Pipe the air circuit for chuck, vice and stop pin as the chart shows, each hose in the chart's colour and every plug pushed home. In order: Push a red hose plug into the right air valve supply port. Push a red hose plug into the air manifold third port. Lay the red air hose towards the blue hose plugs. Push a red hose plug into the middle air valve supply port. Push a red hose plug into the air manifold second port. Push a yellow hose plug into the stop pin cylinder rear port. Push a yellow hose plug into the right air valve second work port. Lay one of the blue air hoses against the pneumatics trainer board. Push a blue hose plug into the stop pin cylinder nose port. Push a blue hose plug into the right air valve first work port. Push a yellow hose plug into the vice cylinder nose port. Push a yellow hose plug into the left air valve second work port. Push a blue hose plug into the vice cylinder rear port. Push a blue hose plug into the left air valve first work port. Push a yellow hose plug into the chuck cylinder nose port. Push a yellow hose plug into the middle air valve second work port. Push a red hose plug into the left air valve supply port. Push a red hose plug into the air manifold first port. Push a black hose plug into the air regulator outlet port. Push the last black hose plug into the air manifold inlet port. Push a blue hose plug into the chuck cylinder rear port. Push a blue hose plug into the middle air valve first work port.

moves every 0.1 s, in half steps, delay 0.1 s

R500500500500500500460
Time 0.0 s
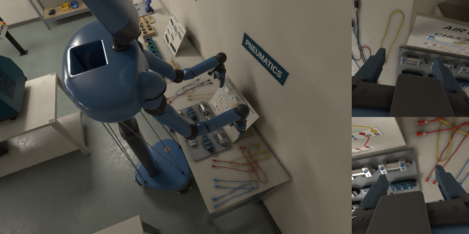C554 R571779413500600500534500406094e496744397 L555773521500600500533500406094e479731503

R500500500500500494460 L490492506502500499500
R503498500502500487460 L477480517502500496500
R504498502506500479500 L467470529504498489500
R505498503507500471460 L457464536506496482500
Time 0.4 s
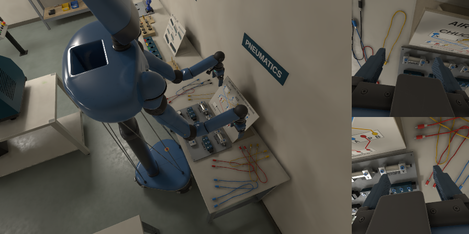C554 R572779413509600502534499406071e492746396 L551769524504600501534500406094e475734504

R504498502505500472460 L456462538508494475500
R503498500503500479469 L460464537511494470500
R503498500502500487500 L466468534513492463500
L469468534516490457500
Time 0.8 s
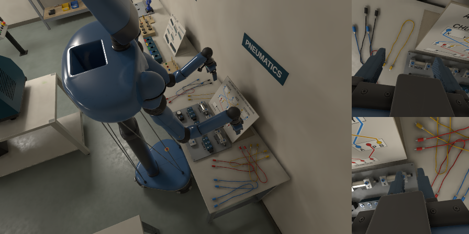C554 R572779414525597505533496406026e484748395 L542761532528596510539498408094e460743504

L467466536518490453500
L466462537518488453500
L458454544518484453500
L449446554518482456500
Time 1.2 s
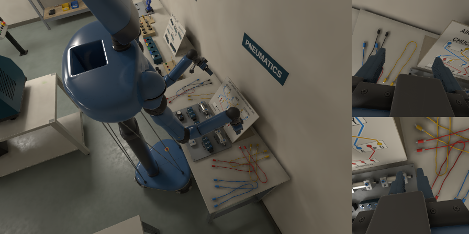C554 R573779414525597505533497406026e484748394 L534752541557578526546496412094e439750498

L444438564517480467500
L439434571514476480500
L436434570512478492500
L437434567508482503500
